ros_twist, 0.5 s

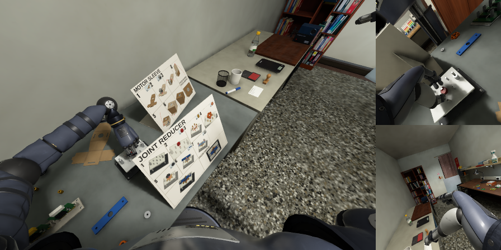R 470 -467 584, 91 -5 -40, 8 -95 31, 96, tips 15 -12 123, 21 106 124, 4 106 125, -13 107 122, -28 104 102. L 437 242 88, -3 -2 -100, 82 57 -3, 20, tips 15 -28 124, 24 -64 125, 6 -62 126, -10 -43 56, -22 -42 51. Base. Camera 126 -5 655, 62 -4 -79, -6 -100 0

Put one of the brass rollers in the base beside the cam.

right_twist: {linear: {x: 0.000, y: 0.000, z: 0.000}, angular: {x: 0.00, y: 0.00, z: 0.00}}
right_gripper: {position: 0.096}
right_thumb: {thumb_x: 0.000, thumb_y: 0.000, thumb_z: 0.000}
right_index: {index_x: 0.000, index_y: 0.000, index_z: 0.000}
right_middle: {middle_x: 0.000, middle_y: 0.000, middle_z: 0.000}
right_ring: {ring_x: 0.000, ring_y: 0.000, ring_z: 0.000}
right_little: {little_x: 0.000, little_y: 0.000, little_z: 0.000}
left_twist: {linear: {x: 0.071, y: 0.034, z: 0.041}, angular: {x: -0.12, y: 0.13, z: 0.54}}
left_gripper: {position: 0.036}
left_thumb: {thumb_x: 0.000, thumb_y: 0.009, thumb_z: 0.000}
left_index: {index_x: 0.000, index_y: -0.012, index_z: 0.000}
left_middle: {middle_x: 0.002, middle_y: -0.015, middle_z: 0.000}
left_ring: {ring_x: 0.001, ring_y: 0.003, ring_z: 0.013}
left_little: {little_x: -0.001, little_y: 0.002, little_z: 0.010}
cmd_vel: {linear: {x: 0.000, y: 0.000}, angular: {z: 0.000}}
